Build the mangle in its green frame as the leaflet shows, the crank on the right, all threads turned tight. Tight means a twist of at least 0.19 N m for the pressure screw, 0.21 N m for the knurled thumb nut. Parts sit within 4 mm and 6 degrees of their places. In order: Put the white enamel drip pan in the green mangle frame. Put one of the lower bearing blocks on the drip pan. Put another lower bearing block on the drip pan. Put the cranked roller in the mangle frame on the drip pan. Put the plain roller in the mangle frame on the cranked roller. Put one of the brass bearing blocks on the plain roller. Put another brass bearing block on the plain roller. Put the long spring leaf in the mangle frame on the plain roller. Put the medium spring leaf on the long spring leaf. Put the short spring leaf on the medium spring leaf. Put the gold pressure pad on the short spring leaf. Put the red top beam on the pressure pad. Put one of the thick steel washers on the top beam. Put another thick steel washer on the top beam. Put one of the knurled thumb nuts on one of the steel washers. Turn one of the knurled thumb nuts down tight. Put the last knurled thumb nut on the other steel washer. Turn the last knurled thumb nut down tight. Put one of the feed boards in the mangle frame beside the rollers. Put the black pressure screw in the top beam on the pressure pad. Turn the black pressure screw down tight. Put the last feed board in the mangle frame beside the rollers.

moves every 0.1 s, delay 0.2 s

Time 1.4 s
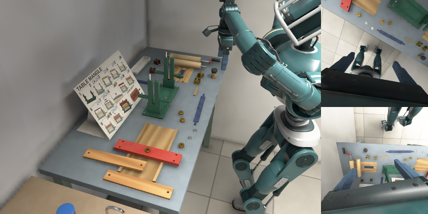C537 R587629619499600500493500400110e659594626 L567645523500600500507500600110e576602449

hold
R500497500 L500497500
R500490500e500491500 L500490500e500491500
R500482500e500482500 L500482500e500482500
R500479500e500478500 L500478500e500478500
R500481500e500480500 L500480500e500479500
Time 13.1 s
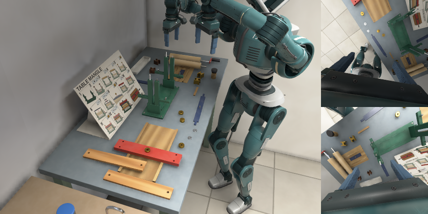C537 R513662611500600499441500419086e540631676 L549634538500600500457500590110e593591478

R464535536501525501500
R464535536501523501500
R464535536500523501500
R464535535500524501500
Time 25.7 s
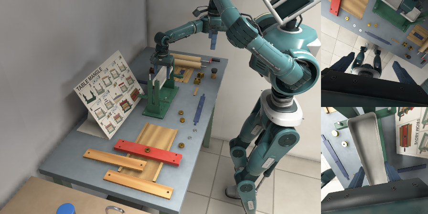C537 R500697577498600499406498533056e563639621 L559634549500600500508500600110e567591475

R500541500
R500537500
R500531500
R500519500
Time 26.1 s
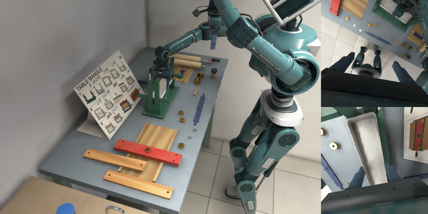C537 R500716577498600499406498533056e563648619 L559634549500600500508500600110e567591475

R500509500
R500504500
R501504500
R500504500
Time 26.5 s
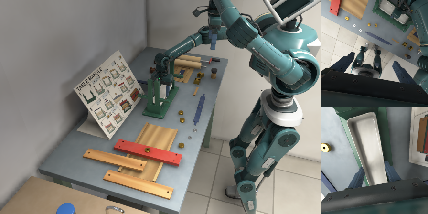C537 R500723577498600499406498533056e564653617 L559634549500600500508500600110e567591475

R500504500
R500505500
R500505500
R500503500
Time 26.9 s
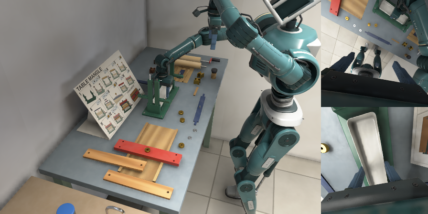C537 R500725577498600499406498533056e564654616 L559634549500600500508500600110e567591475

R500502499
hold
hold
hold
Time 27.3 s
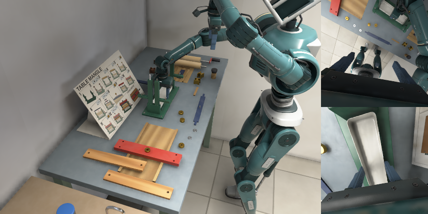C537 R500727577498600499406498533056e564655615 L559634549500600500508500600110e567591475

R501501500
R501502500
R500503501
R500503501
hold
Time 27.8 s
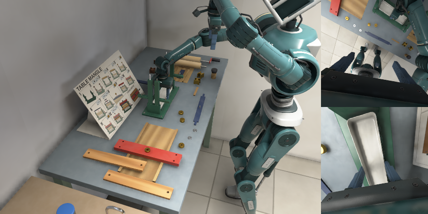C537 R500728576498600499406498533056e564655615 L559634549500600500508500600110e567591475

R500500500
hold
hold
R500500500
R500501500
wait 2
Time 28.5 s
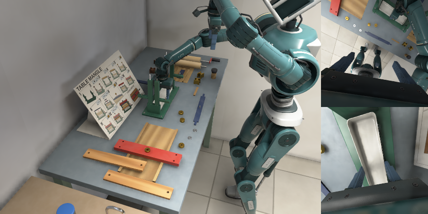C537 R500729577498600499406498533056e564656615 L559634549500600500508500600110e567591475

R500502500500500500510
R500502500500500500508
hold
hold
R500497500
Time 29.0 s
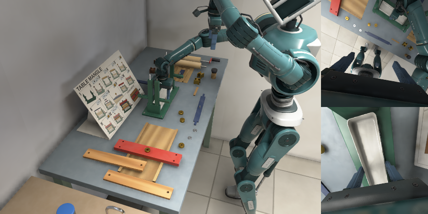C537 R500729577498600499406498533064e564656615 L559634549500600500508500600110e567591475

R500490500
R500480500
R501471500
R501464500
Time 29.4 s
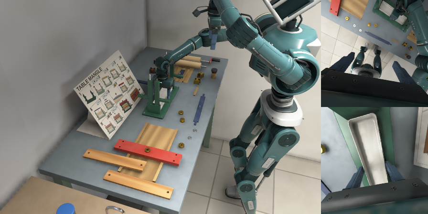C537 R500728577498600499406498533064e564655616 L559635549500600500508500600110e567591475

R500456500
R500451500
R500449501
R501450500
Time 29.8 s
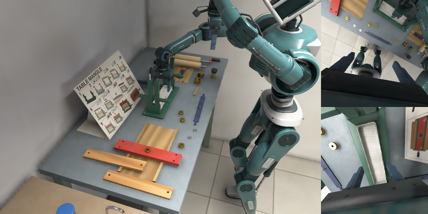C537 R501712577497600499406498533064e564647620 L559634549500600500508500600110e567591475

R500449500
R497450504500501500496
R492453509499502500500
R484465517496508502500
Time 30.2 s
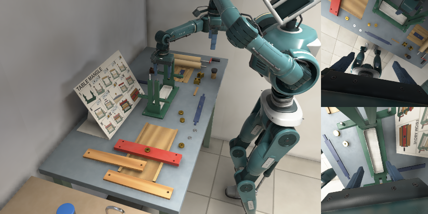C537 R501690577498600499406498533064e564637622 L559634549500600500508500600110e567591475

R474483527492517505500
R467500536488524507500
R465513540487527508500
R469520543489526509500
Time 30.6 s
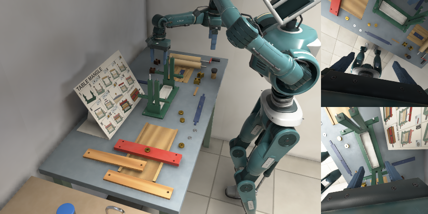C537 R494675584493600493411497546060e564630623 L559634549500600500508500600110e567591475

R475525547491524510500
R482527549492523511500
R486529551493523511500
R490529552493523512500e521517534
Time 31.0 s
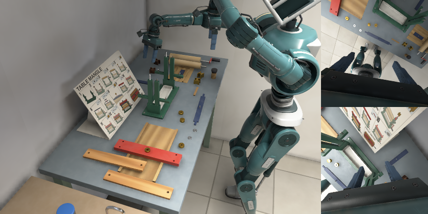C537 R481682603476595481435498576060e567637631 L559634549500600500508500600110e567591475

R494529551494523512500e525515533
R501529552496524512500
R507527551498525514500
R513526551499525515500
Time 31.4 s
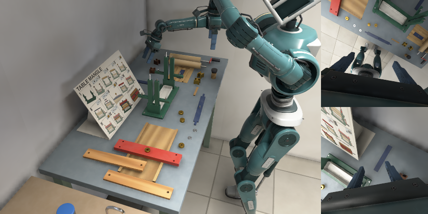C537 R476694626454587484465499594060e577644646 L559634549500600500508500600110e567591475

R517525552499525514500
R517526546499522512500
R514528535500517510500
R509527522500511506500
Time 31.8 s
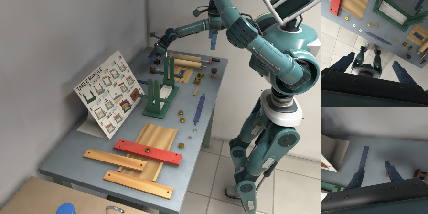C537 R481706648434575502502499600060e591649659 L559634549500600500508500600110e567591475

R504522510
R501514503
R500506500
hold
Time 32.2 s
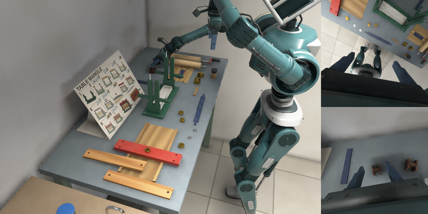C537 R485717659429569513519501598060e596655661 L559634549500600500508500600110e567591475

R500500500
hold
hold
R500506500500500501482
R500512500
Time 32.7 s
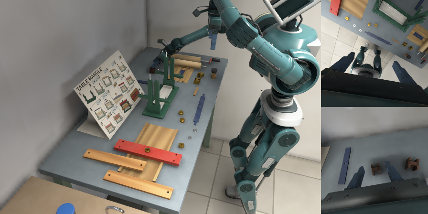C537 R485718659429569513519501598060e595656661 L559634549500600500508500600110e567591475

R499518500500501500500
R498521499
R499519499
R500513500
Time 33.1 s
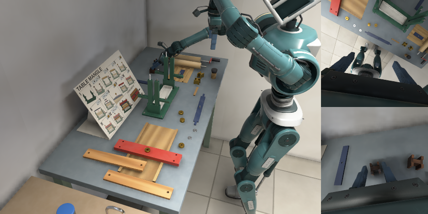C537 R485724658428568514520501598042e594658659 L559634549500600500508500600110e567591475

R500509500
R500506501
hold
R500501500
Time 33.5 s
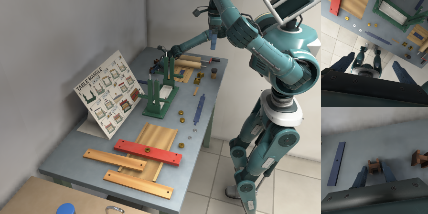C537 R485730658428568514520501598042e593661657 L559634549500600500508500600110e567591475

R500500500500500500476
hold
hold
hold
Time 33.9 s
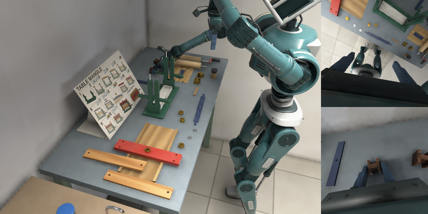C537 R485730658428568514520501598033e593662657 L559634549500600500508500600110e567591475

hold
hold
R500494500 L500505487500498500500
R501485499 L500511472500496500500
R500470496e504484509 L499516457500494500500
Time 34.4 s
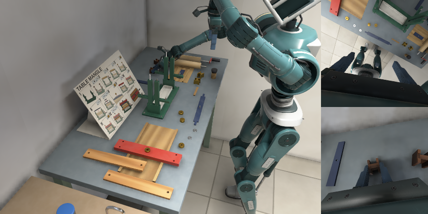C537 R485730658428568514520501598029e593662657 L559635549500600500508500600110e567591475

R499458493e506478511 L499519448500493500500
R498453482500501500500e503480508 L499521444500493500500
R496453469e499484503 L499522443500493500500
R494454461500502500500e491486497 L499521443500493500500
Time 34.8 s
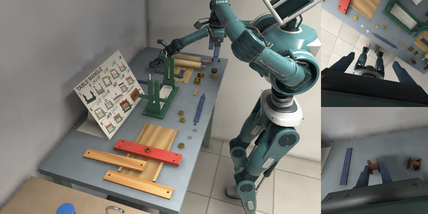C537 R485716656428568514520501598029e595656660 L558642529500600501498499600110e569595458

R494456458e488488494 L499521443499493500500
R494457457500502500500e485487491 L499521444499493500500
R494458457e482486488 L499521445499493500500
R493456456500501500500e480485485 L499522443499492500500
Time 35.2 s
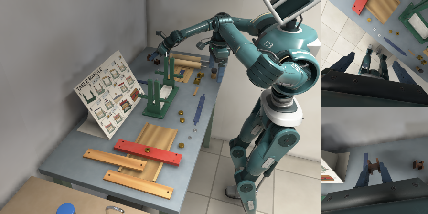C537 R483696639429568516522501597029e592649660 L557651505500600501488499599110e578605435

R494456455500502500500e477484481 L499521445499492500500
R496459455 L499517455499494500500
R497461455500502500500 L500512467499496500500
R500464452 L500506482
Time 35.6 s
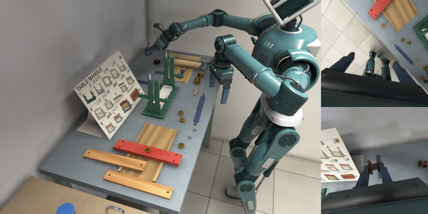C537 R481677620429568518525501597029e584643654 L557661481499600501477499597110e593618418

R504469448500501500500 L500502494500499500500
R508473445500502500500
R511476444
R516482444500501500500e483485467
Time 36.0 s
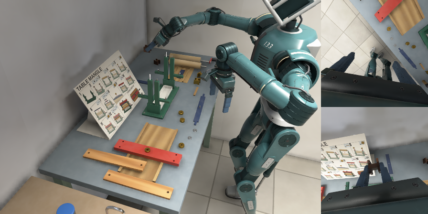C537 R482662598430568519527501596029e574636643 L557663474499600500474499596110e599624414

R521489445500502500500
R526495444
R527499446500501499500
R529501446500502499500
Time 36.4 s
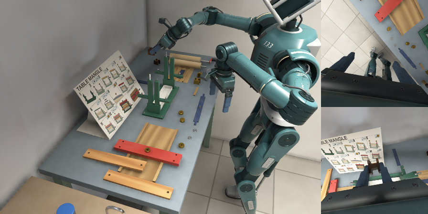C537 R490655573430568521530501595029e566631628 L557663474499600500474500596110e599623414

R530502446
R529504449500501500500
R526508454499501500500e496495462
R515513472e499493477
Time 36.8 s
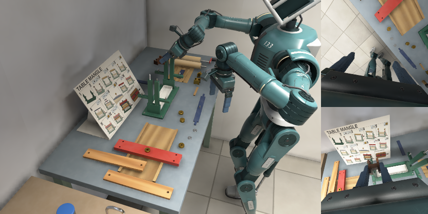C537 R503656550431569522532501595029e562629612 L557663474499600500474500596110e599623414

R505515490e500498493
R500511500500500500500
hold
hold
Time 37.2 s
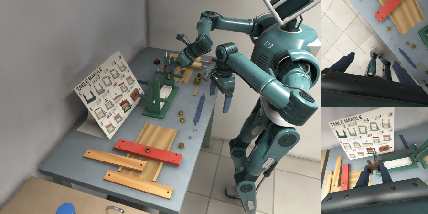C537 R508662540431569522533502595029e561628601 L557663474499600500474499596110e599624414

hold
R500500500
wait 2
R493503502
R485506505
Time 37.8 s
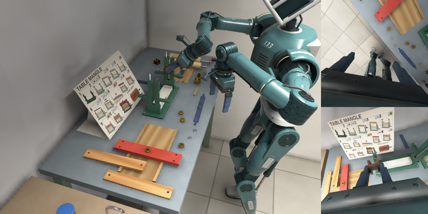C537 R508662540431569523533502595029e561628601 L557663474499600500474499596110e599623414

R476510509
R471512511500500500500
R470514511
R473516510
